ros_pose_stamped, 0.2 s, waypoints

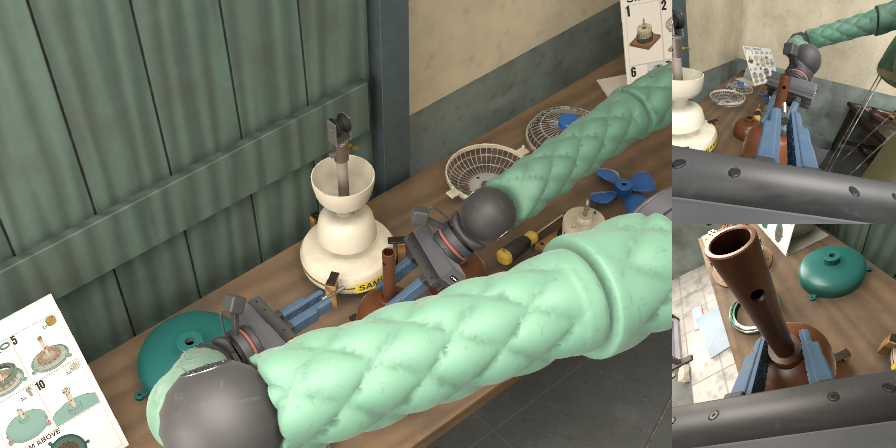R 506 399 217, 10 81 -57, 99 -13 0, 34. L 481 531 301, 19 -98 0, -98 -19 0, 9. Camera -432 891 1440, 65 -28 -70, -45 -89 -6
right_pose: {position: {x: 0.5063, y: 0.3986, z: 0.2168}, orientation: {x: -0.666, y: -0.585, z: -0.346, w: 0.306}}
right_gripper: {position: 0.0339}
left_pose: {position: {x: 0.4810, y: 0.5310, z: 0.3014}, orientation: {x: 0.546, y: -0.450, z: 0.544, w: 0.451}}
left_gripper: {position: 0.0088}

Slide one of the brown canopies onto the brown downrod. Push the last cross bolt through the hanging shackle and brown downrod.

right_pose: {position: {x: 0.5063, y: 0.3980, z: 0.1743}, orientation: {x: -0.667, y: -0.585, z: -0.346, w: 0.305}}
right_gripper: {position: 0.0002}
left_pose: {position: {x: 0.4809, y: 0.5308, z: 0.3014}, orientation: {x: 0.545, y: -0.450, z: 0.544, w: 0.452}}
left_gripper: {position: 0.0000}
